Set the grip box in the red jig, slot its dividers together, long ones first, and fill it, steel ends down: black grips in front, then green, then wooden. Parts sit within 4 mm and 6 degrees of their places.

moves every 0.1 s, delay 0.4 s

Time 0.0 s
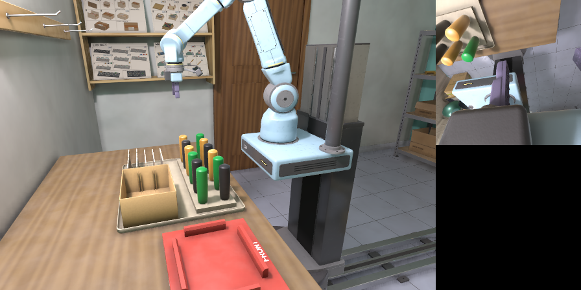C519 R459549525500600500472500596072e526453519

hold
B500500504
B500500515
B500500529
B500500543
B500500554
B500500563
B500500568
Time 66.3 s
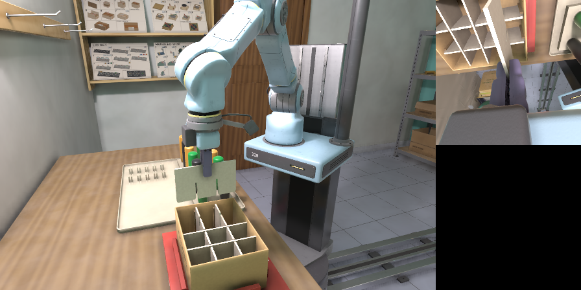C519 R495566376500600500471500596002e531486441

hold
R500502501
R501505501
R501507500
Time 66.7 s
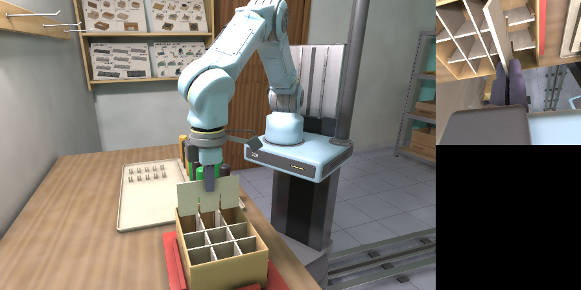C519 R495570375500600500472500596002e531488440

R500509500500500501500
R500509500
R500507500
R500504500
hold
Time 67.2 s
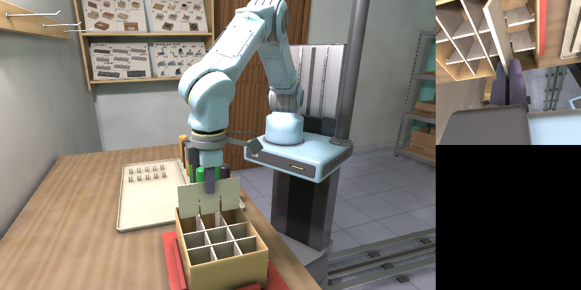C519 R495572375500600500472500596002e531488440

hold
hold
R500507500
R500516500
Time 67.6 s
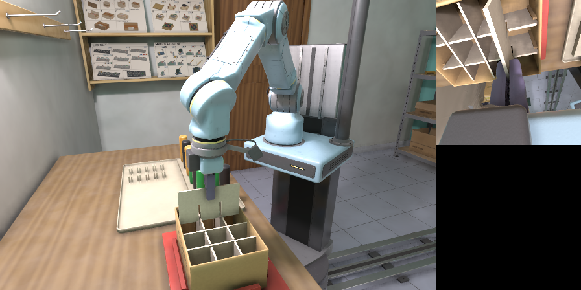C519 R495575375499600500472500596002e531489439

R500523500
R500526500
R500525500
R500522500
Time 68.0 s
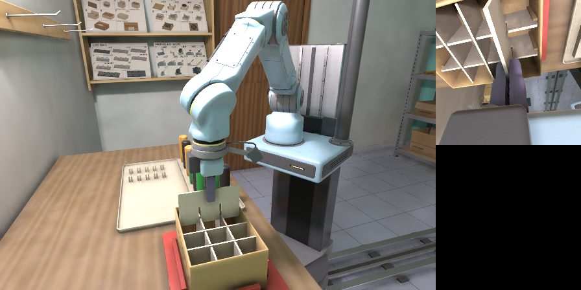C519 R495577375499600500472500596002e530490438

R500516501
R500511501
R500506500
hold
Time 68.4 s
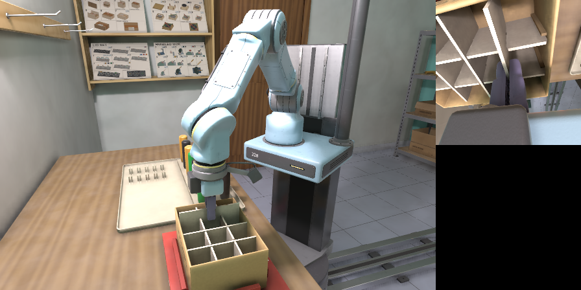C519 R495589375499600500472500596002e529495435

hold
R500500500
hold
hold
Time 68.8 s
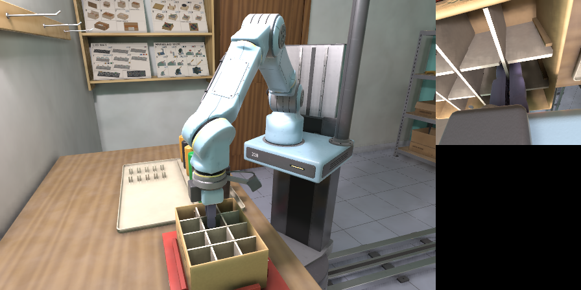C519 R495591375500600500472500596002e528497434

hold
R500500500500500500516
hold
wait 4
R500498499
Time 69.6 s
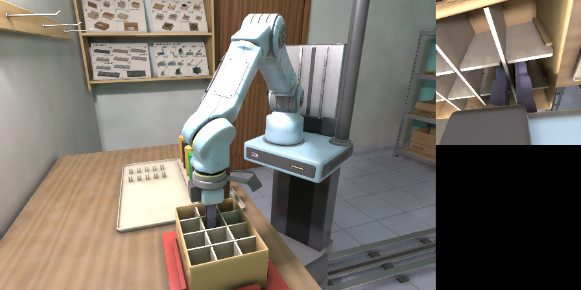C519 R495591375500600500472500596020e528497434

R500492498
R501482497
R501471498
R502465503500499500500
R504465514500494500500
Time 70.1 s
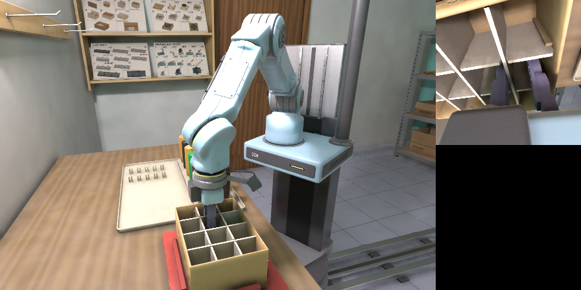C519 R495591375500600500472500596022e528497434

R507472524500488500500
R509481531500485499500
R510487536500483499500
R510491538500482500500
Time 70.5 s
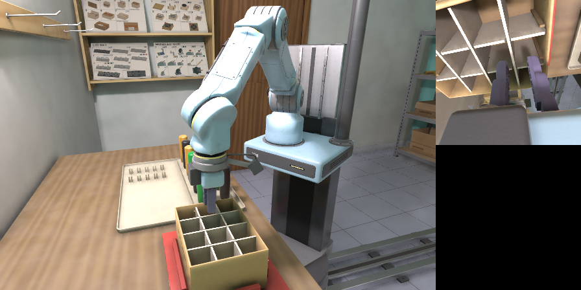C519 R496578376499600500470500595022e531488440

R510493537501482500500
R510495536501483500500
R511497537500483500500
R511498537500483500500
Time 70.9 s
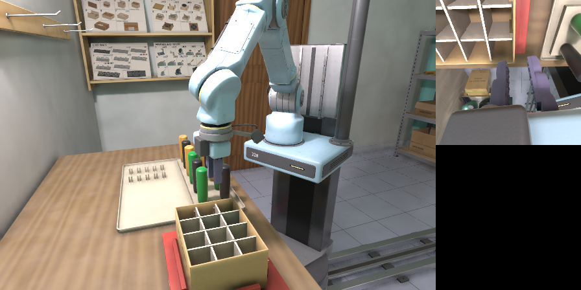C519 R499570388500600499451501587022e532478449

R511501536501482499500
R510506536501483499500
R509510532500485500500
R506513520500491500500
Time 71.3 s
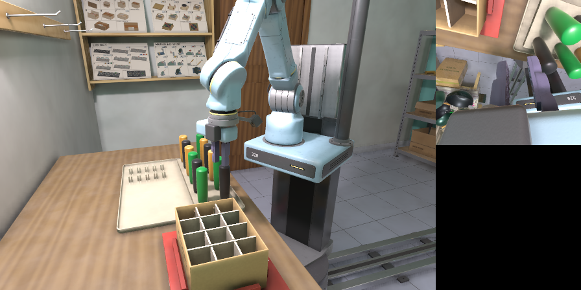C519 R503568405500600499430500571022e533468461

R503512509500496500500
R501508503
hold
hold
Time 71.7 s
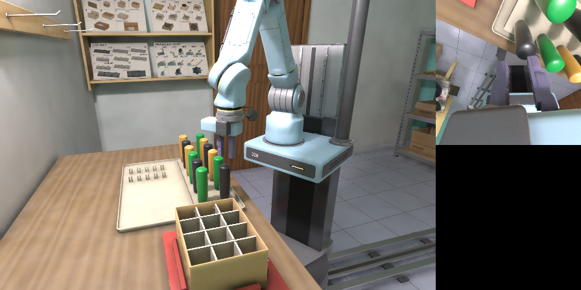C519 R508571421500600500413500550022e533462470

R499500499500500500519
hold
R500500500
hold
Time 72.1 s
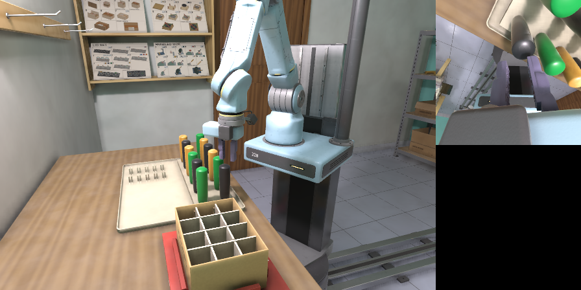C519 R508574422500600500412500548022e533463470

hold
R500505500
R500511500
R499518501
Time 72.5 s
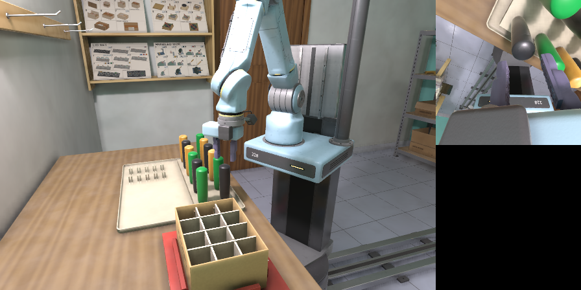C519 R508574422500600500412500548041e533463470

R498522502
R498520502
R498515501
R499509500
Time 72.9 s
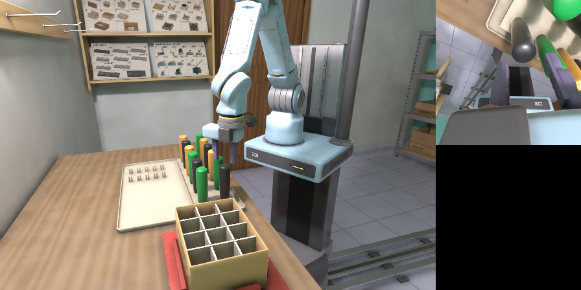C519 R508576422500600500412500548041e532464468

hold
R500500500
hold
R500500500500500500485
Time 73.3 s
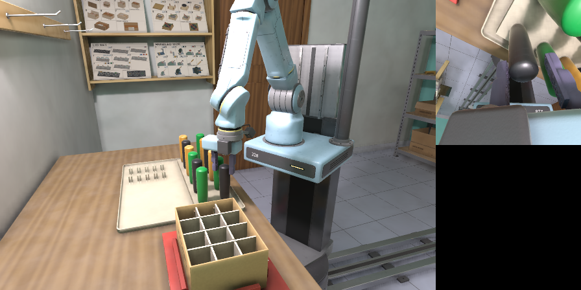C519 R507585423500600500412500548041e528468464

hold
hold
hold
R500499500
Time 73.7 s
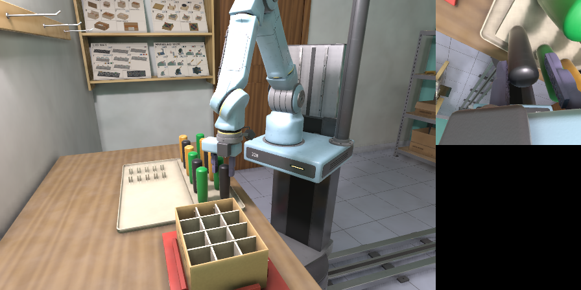C519 R507586423500600500412500548041e528468463

R500494500500500500494
R500486500
R499473500
R499460498
R501457489
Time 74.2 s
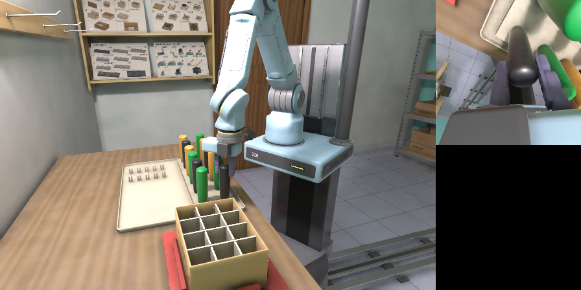C519 R507585423500600500412500548030e528468464

R503461476
R504469463
R505478456
R506484452
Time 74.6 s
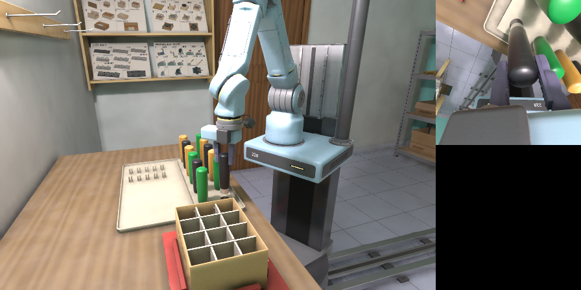C519 R507572422500600500412500548030e534462471

R506489451
R506491451
R506493450
R506494450
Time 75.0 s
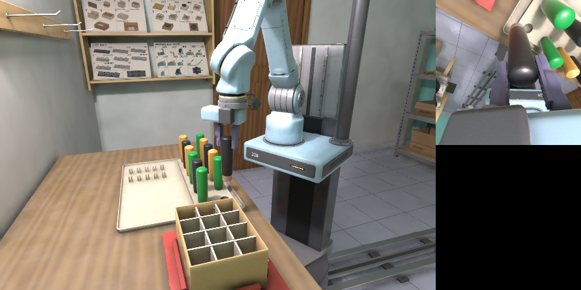C519 R509559406500600500412500548030e536464465

R506495450
R506497450
R505499450
R505503454
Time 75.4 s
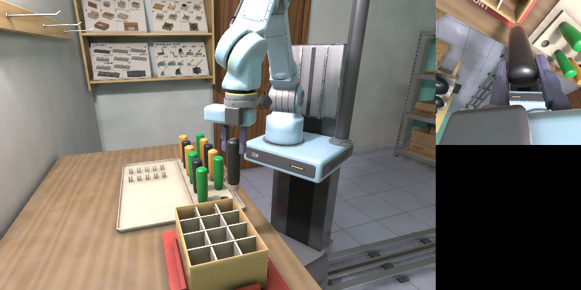C519 R512555384500600500412500548030e536473452

R505506458
R504509467
R503512480
R501509491
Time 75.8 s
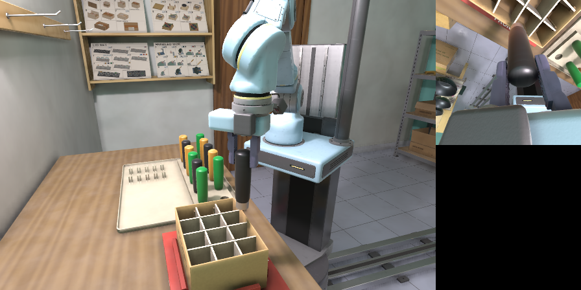C519 R515554362500600500412500548030e537489436

R500504497
hold
hold
hold
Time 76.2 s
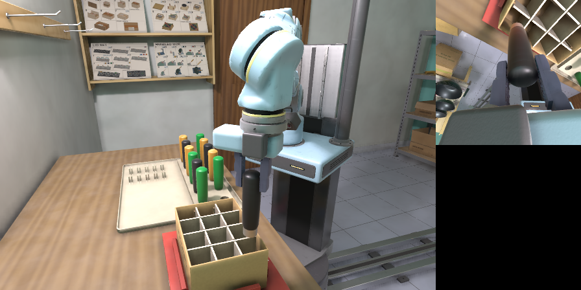C519 R516558350500600500412500548030e538501428

R499505500
R499513500500499499500
R500523500
R500529500
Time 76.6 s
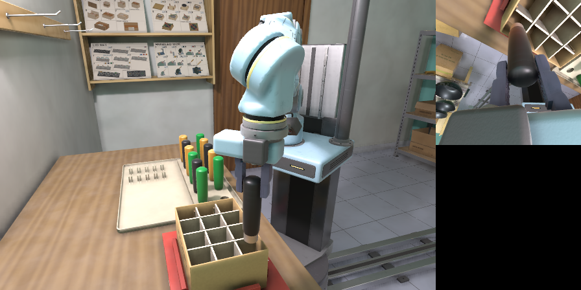C519 R516558350500600500412501548030e538502428

R500532501
R500532501
R500526500
R500519500
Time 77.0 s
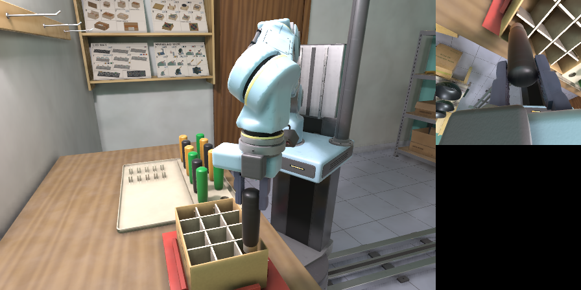C519 R516568350501600500412501547030e536504427

R500512500
R500508500
R500504500
hold
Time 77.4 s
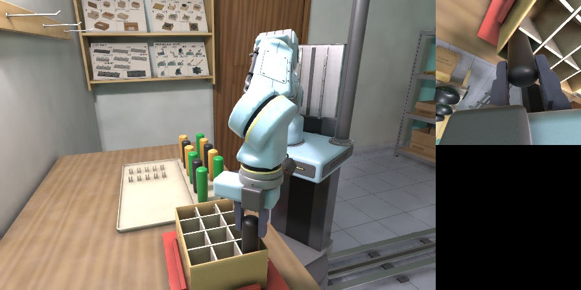C519 R516579350501600500412501547030e535508425

hold
R500502501500500500511
hold
hold
hold
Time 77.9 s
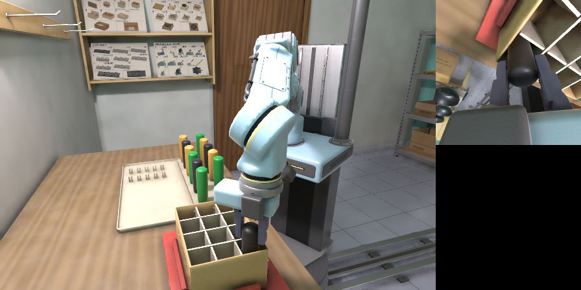C519 R516581350501600499412501547030e535508425

hold
hold
hold
hold
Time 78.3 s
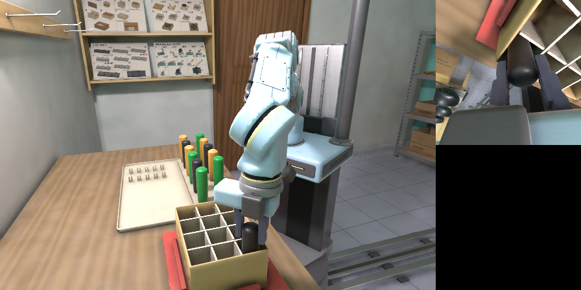C519 R516581350501600499412501547030e535508425

R500495499
R502488498
R502477499
R501467500
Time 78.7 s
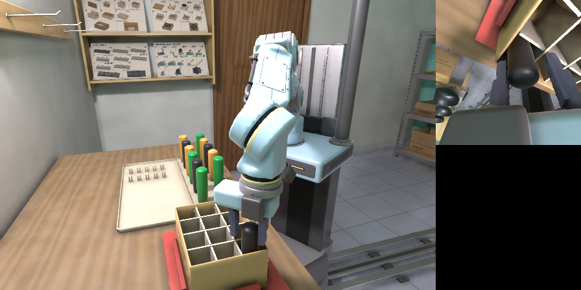C519 R516582350501600499412501547041e535508425

R498465508
R493472521
R488481534
R485489541
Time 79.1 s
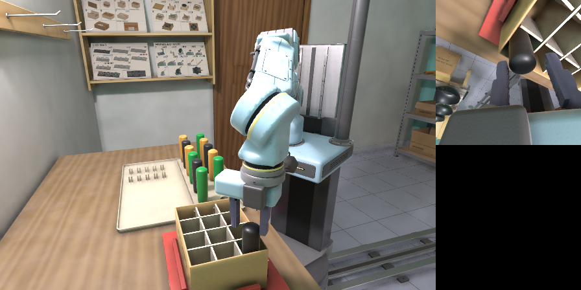C519 R517575349501600499412501548041e536506426

R485494546501501500500
R484498548
R484500548
R483501549
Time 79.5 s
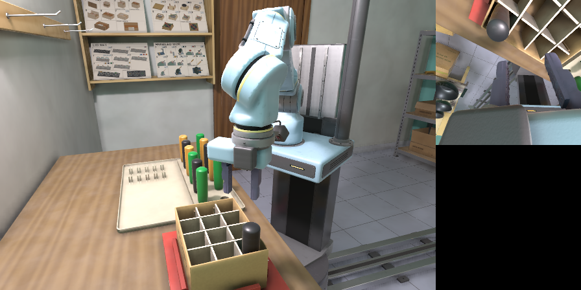C519 R512563362501600499412501547041e534490437

R483501550
R484502549
R484503549
R483504551
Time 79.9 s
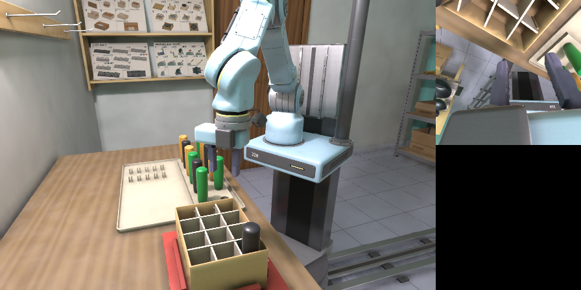C519 R506563381501600500412501548041e532479447

R483505550
R483507550
R484509548
R484513546500500501500
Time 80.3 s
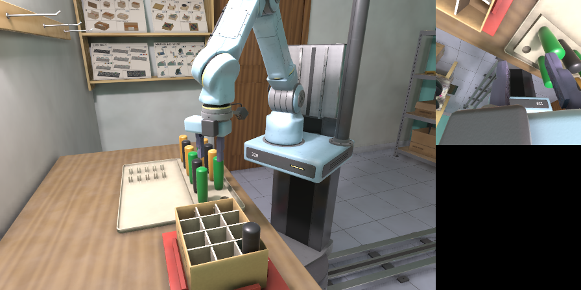C519 R498565403501600500412501548041e529470461

R488515536
R493516522
R497512509
R499506503
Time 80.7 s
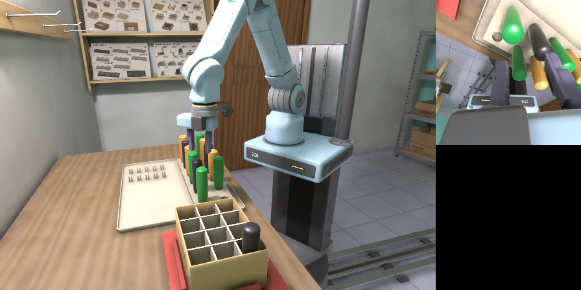C519 R490569427500600500412500548041e525464474

hold
hold
hold
R500506500
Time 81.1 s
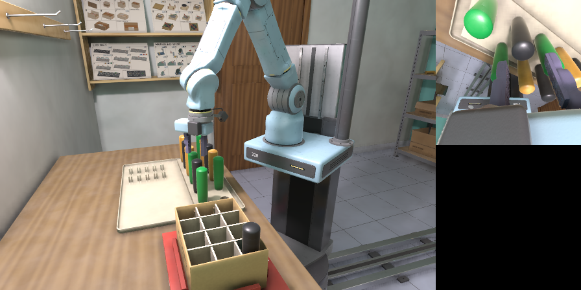C519 R488574433500600500412500548041e523464475

R500512500
R499519500
R499522501
R498519501
R498513501
